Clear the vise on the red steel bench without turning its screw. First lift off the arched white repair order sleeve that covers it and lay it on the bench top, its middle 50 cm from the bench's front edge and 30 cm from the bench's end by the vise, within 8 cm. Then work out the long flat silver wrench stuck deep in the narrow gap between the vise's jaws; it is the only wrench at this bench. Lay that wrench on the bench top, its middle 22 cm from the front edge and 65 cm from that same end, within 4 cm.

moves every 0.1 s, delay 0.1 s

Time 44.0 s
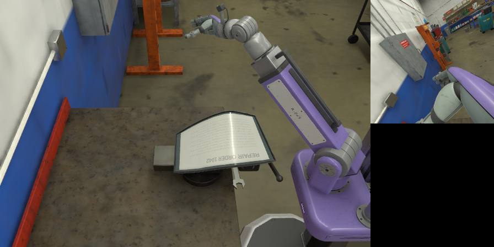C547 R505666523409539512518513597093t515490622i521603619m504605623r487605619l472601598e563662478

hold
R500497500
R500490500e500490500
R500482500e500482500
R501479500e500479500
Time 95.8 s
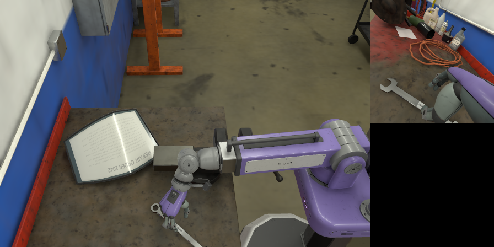C547 R494765387517598491432505426045t515517622i524577623m507578623r492532578l482532570e526716417

R502470501
R502483501
hold
hold
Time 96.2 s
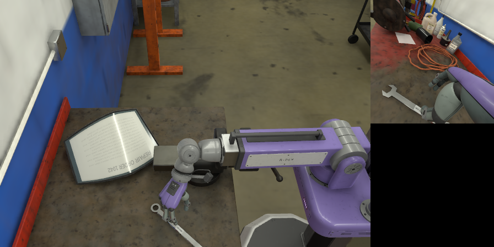C547 R494757387517598491433505426045t515517622i524577623m507578623r492532578l482532570e527709417

hold
hold
hold
R501498502
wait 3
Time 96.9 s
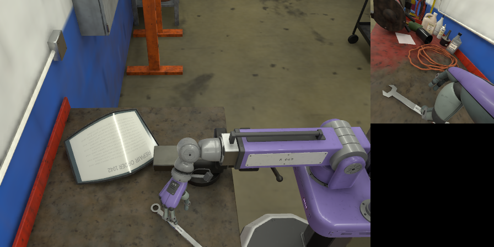C547 R494757388517598491433505426045t515517622i524577623m507578623r492532578l482532570e527709418

hold
hold
hold
hold
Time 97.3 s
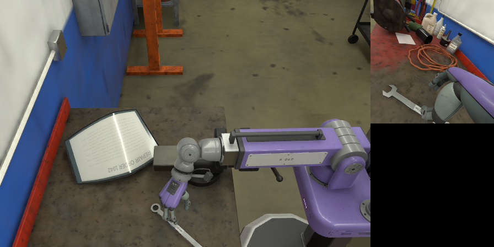C547 R494757388517598491433505426045t515517622i524577623m507578623r492532578l482532570e527709418

hold
hold
hold
hold
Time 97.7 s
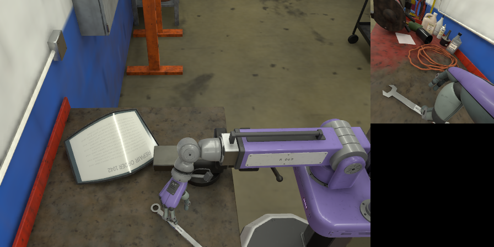C547 R494757388517598491433505426045t515517622i524577623m507578623r492532578l482532570e527709418

done
